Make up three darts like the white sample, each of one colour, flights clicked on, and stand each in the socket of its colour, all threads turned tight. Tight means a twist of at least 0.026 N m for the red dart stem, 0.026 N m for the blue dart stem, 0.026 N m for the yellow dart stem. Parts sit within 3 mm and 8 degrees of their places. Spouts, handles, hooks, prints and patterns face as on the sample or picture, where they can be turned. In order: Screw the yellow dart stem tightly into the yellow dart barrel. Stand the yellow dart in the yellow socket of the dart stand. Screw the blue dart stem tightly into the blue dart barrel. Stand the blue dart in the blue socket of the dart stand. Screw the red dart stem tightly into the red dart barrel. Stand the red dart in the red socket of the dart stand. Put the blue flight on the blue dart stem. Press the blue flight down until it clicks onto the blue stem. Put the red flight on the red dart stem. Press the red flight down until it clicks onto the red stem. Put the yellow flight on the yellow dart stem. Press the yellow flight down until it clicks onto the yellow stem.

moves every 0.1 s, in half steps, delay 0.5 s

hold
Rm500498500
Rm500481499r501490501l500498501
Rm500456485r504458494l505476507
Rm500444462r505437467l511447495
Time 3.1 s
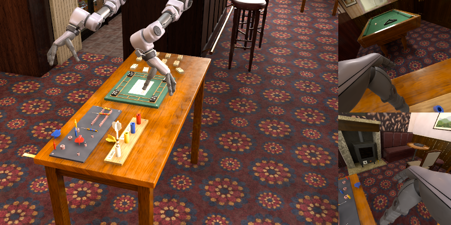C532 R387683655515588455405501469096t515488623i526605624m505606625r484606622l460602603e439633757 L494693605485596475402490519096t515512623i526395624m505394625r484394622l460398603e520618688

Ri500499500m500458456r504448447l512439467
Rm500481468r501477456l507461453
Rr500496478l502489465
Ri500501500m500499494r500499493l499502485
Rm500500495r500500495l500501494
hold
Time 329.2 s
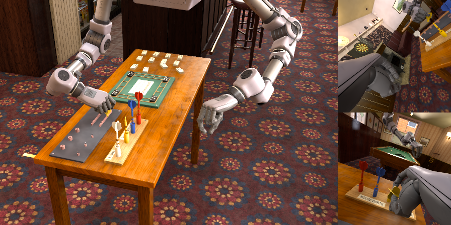C532 R445700576536590525589476461002t515532608i521554609m505545563r488543556l472540551e429653644 L536683517477590464593531519013t515467624i522439625m505440625r489460566l473462559e617623596

R528488489539534491500t502505498i500496498
R531490489540534488500t502506498i500495498
R533492488540534488500t502506497i500494497
R534496490540532488500t502507497
R533500488536530489500t502505498i500496498
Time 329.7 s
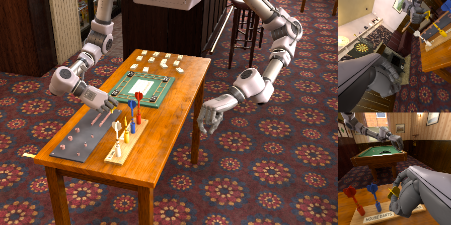C532 R451695574552575541569491428002t515532608i521554609m505545563r488543556l472540551e431654644 L536683517477590464593531519013t515467624i522439625m505440625r489460566l473462559e617623596

R525508491528524491500t502504498
R517516496517514493500t502503499i500497499m500499501r500499501l500500501
R511520498511508495500m500499502r500499502l500499502
R503518498m500499503r500499503
R499512498i500497498r500499502
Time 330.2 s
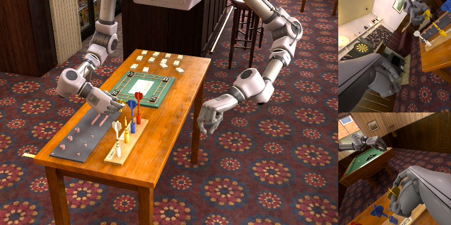C532 R460692571573551545544516412002t515532608i521554610m505545563r488543556l472540551e436655645 L536683517477590464593531519013t515467624i522439625m505440625r489460566l473462559e617623596

hold
R500502500
hold
hold
R497502499494502499500
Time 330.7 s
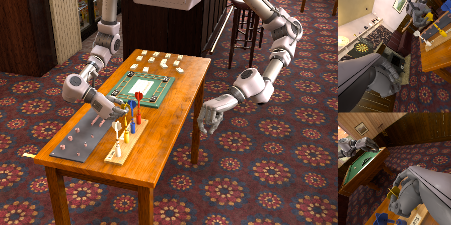C532 R464696570579542544536525410002t516532609i521554610m505544565r488542558l473539553e439655644 L537683517477590464593531519013t515467624i522439625m505440625r489460566l473462559e617623596

R496506498489504498500
R497508499489502498500
R499508498
R500508500
R500506500
R500506500
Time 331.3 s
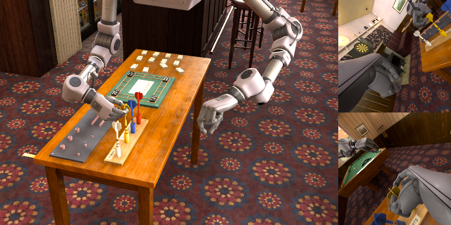C532 R463697570580543542535523409002t516532608i521554610m505544566r488542559l473539553e439655644 L536683517477590464593531519013t515467624i522439625m505440625r489460566l473462559e617623596

R500506500
R500504500
Rt500504498
Rt500505498i500496498
Rt500506498m500500498r500501499l500501499
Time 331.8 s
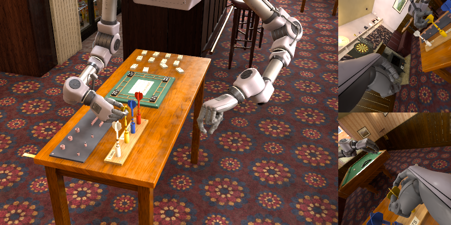C532 R463699570581544540535519408002t516532608i521554610m505544566r488542559l473539553e439655645 L536683517477590464593531519013t515467624i522439625m505440625r489460566l473462559e617623596

Rt500508497i500494496r500501498
R503502501t500511495i499490494
R504504499498498501500t501512495m500501499l500500499
R504506499i499490494m500501499r500500499
R503508501
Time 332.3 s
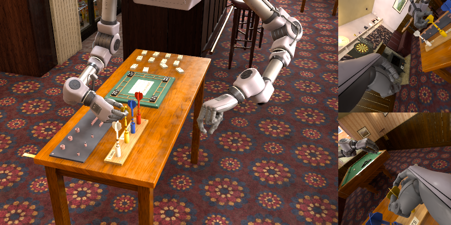C532 R463699570581544540535519408002t517532608i521554610m505544566r488542559l473539553e439655645 L536683517477590464593531519013t515467624i522439625m505440625r489460566l473462559e617623596

R501512502m500500499
R501512502
R502512503
R504512502
hold
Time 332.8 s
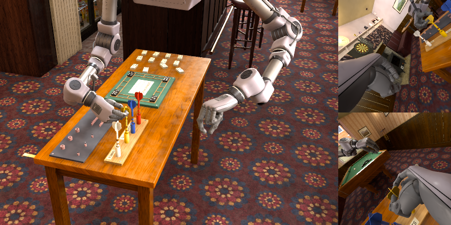C532 R463699569580545540536518408002t515533608i521553609m505545564r488543557l472540551e439655644 L536683517477590464593531519013t515467624i522439625m505440625r489460566l473462559e617623596

hold
hold
R501504502t500509496i499493496
R500500500t500503499i500497499
Rt500499500i500501500
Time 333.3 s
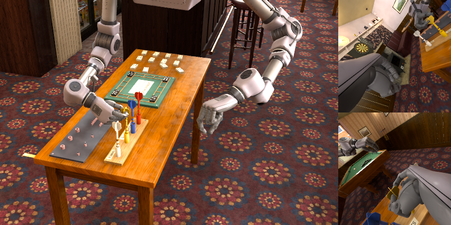C532 R463701569580545540536518408002t516532608i521553609m505545563r488542556l472540551e439655644 L536683517477590464593531519013t515467624i522439625m505440625r489460566l473462559e617623596

hold
Rt500499500i500501500
Rt500499500i500501500
Rt500496500i500503500
Rt500492500i501510500m500499503r500499503l500499502
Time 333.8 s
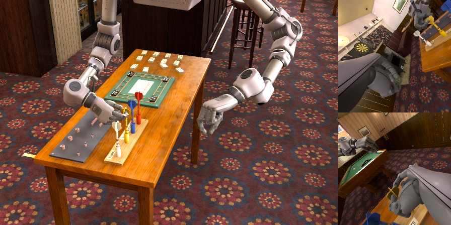C532 R463700569580545540536518408002t516532608i521553609m505545563r488542556l472540551e439655643 L536683517477590464593531519013t515467624i522439625m505440625r489460566l473462559e617624596

Rt500490501i501514500m500499507r500499505l500499504
Rt500494501m500498507r500499505l501498505
Rt500498501m500500507r500499506l500499505
Rt500502500i500502501m500500505r500499505l500499504
R499492498
R499484498
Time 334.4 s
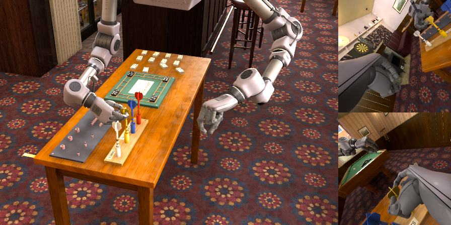C532 R463701569580545540536518408012t516526608i522561609m505544564r488542558l473539552e439655643 L536683517477590464593531519013t515467624i522439625m505440625r489460566l473462559e617623596

R497472499498500501500m500500501l500500501
R496464501497500502500
R494462499489500509500
R494468499479500516500r500500501
R498476501469500525500
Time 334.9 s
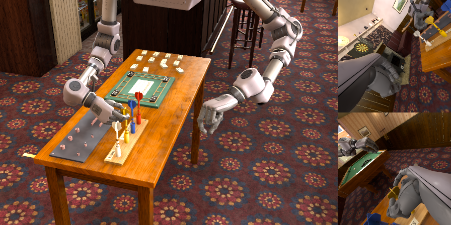C532 R463699569580545540536518408018t516523609i523570610m505543574r489540565l473537559e439655643 L537683517477590464593531519013t515467624i522439625m505440625r489460566l473462559e617623596

R501486504462500532500
R499490506458500535500
R499492506458502535500
R499492506457502536500
R502494506457500536500
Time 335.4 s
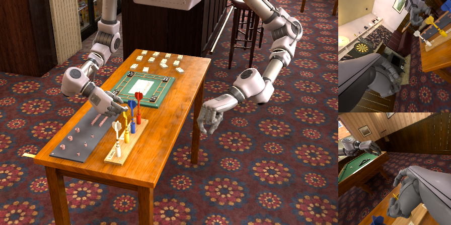C532 R462692568577553536534513407018t516524608i523570610m505543574r489540566l473537560e439655648 L536683517477590464593531519013t515467624i522439625m505440625r489460566l473462559e617623596

R502494506458500535500
R500496507458502535500
R500498507459502532500
R502498506462500530500
R502498503470500524500
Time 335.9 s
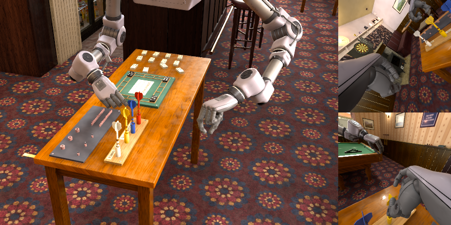C532 R461690569554584509534488407018t516524608i523570610m505543574r489540566l473537560e444653662 L536683517477590464593531519013t515467624i522439625m505440625r489460566l473462559e617623596

R501498502482500517500
R500500500491500508500
hold
hold
hold
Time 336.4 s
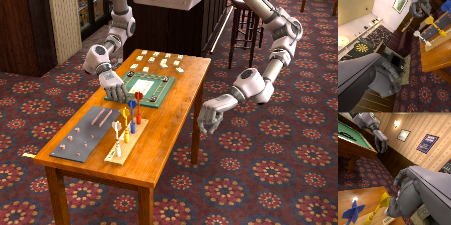C532 R460689569524593471542464417018t516524608i523570610m505543574r489540566l473537560e454647677 L537683517477590464593531519013t515467624i522439625m505440625r489460566l473462559e617623596

Rt502501501i500502501m500500501
Rt522513503i501516507m500502514r500499504l500500501
Rt542533497i504542506m500524543r500504527l500500514
Rt546551483i506563491m500575546r497541552l497518538
Rt526561468i505551484m500605512r492594534l488561539
Rt497552467m500586485r491598504l484578515
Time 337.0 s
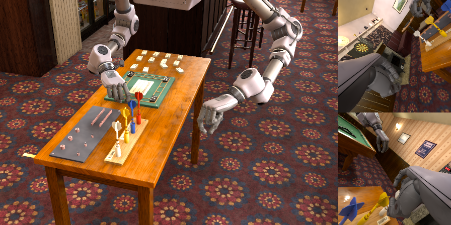C532 R460689569519592466544461419018t516524608i523570610m505543574r489540566l473537560e458646679 L536683517477590464593531519013t515467624i522439625m505440625r489460566l473462559e617623596

Rt488532479i501509492r494564480l486567487
Rt492510494i500502498m500506495r499512492l495525488
Rt499493506i498483515m500479514r500496503l499506495
Rt494479512i495451528m500432519r504458518l504483511
Rt483466512i492421523m500403487r507417499l512444509
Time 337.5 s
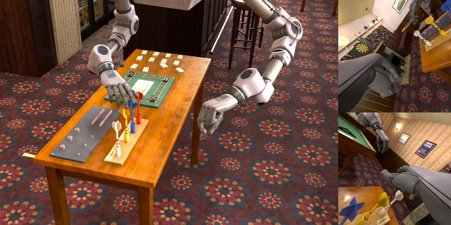C532 R460689569519592466544461419036t570582589i529635605m505630619r484603621l466573605e458646679 L536683517477590464593531519013t515467624i522439625m505440625r489460566l473462559e617623596

Rt471456503i493425508m500419460r507412464l515427485
Rt469461495i496454497m500460453r504445447l512441459
Rt479476494i498481496m500490474
Rt490490497i499494498r500498486
Rt495497496m500499497r500500496l500500494
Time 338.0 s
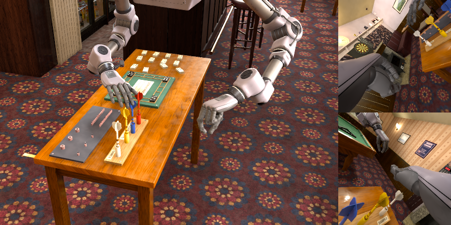C532 R460689569519592466544461419002t556590584i526609623m505606625r483614617l459608597e458646679 L536683517477590464593531519013t515467624i522439625m505440625r489460566l473462559e617623596

R500502500t499498498i500498500m500500498r500500498
R500508500t499498498i500499500
R500512500t499499499
R502514499t499500499i500501500
R503512501i500501500
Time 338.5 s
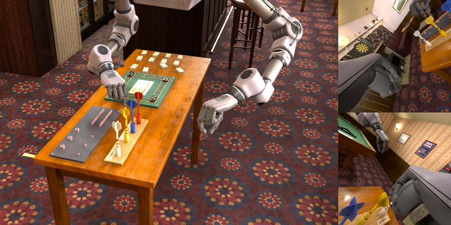C532 R460689569519592466544461419000t523546583i520547625m505543576r489540568l473537561e458646679 L536683517477590464593531519013t515467624i522439625m505440625r489460566l473462559e617623596

R502508503
R504506507i500499500
R507506510i500498499
R507506507i500499500
R506510506i500499500
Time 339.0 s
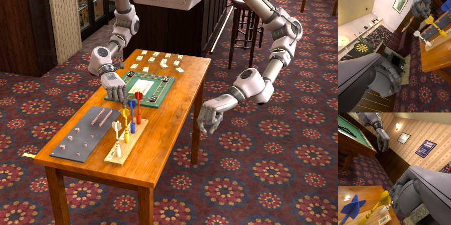C532 R460692569519592466544461419000t521544581i520546624m505543574r489540566l473538560e459646678 L536683517477590464593531519013t515467624i522439625m505440625r489460566l473462559e617623596

R503514505i500499500
R503516505i500501500
R503518505
R502516503501500502500
hold
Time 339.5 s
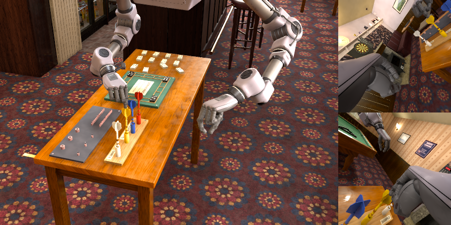C532 R461692570519592466543461419000t521544581i520546624m505543574r489540566l473538560e460645679 L536683517477590464593531519013t515467624i522439625m505440625r489460566l473462559e617623596

Ri500500501
hold
R501516504
R498518504i500499500
R498520504i500496499
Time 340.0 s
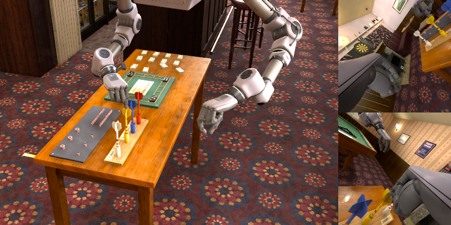C532 R462693571519592465543460419000t521544580i520547624m505543574r489540566l473538560e461645680 L536683517477590464593531519013t515467624i522439625m505440625r489460566l473462559e617624596

R499524503
R501524504
Ri499493498
Ri499492497
R503524505i499491497
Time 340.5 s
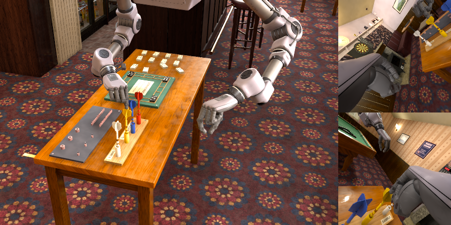C532 R461693571519592465543460419000t521544580i521553626m505543574r489540566l473538560e461645680 L536683517477590464593531519013t515467624i522439625m505440625r489460566l473462559e617624596

hold
R502524506
R498526508i499489496
Ri499488496
R499530510i499487495
Ri499486495
R502526506i499489496
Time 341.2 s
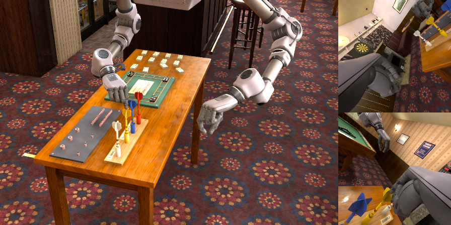C532 R461693571520591464543459419000t521544580i521553626m505543574r489540566l473538560e461645680 L536683517477590464593531519013t515467624i522439625m505440625r489460566l473462559e617624596

hold
hold
Ri499491496
R502522506i499491496
R501514504i499491496
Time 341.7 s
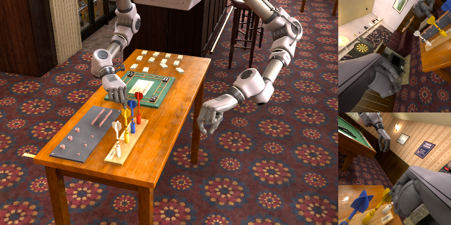C532 R460694571520591464543459419000t521544580i520547624m505543574r489540566l473538560e460644681 L536683517477590464593531519013t515467624i522439625m505440625r489460566l473462559e617624596

R496490498i500499500
R493484497i500502501
R494484499
R496482498i500502501
R499480498i500502501
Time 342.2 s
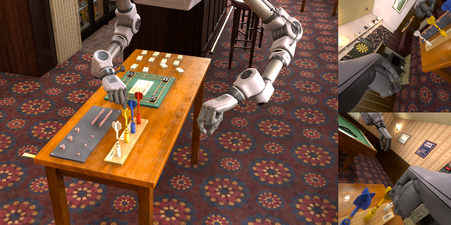C532 R460697572519592466544461419000t521543581i520542622m505543574r489540566l473538560e460645680 L536683517477590464593531519013t515467624i522439625m505440625r489460566l473462559e617624596

R500478500i500502501
R500478500i500502501
R500486500
hold
hold
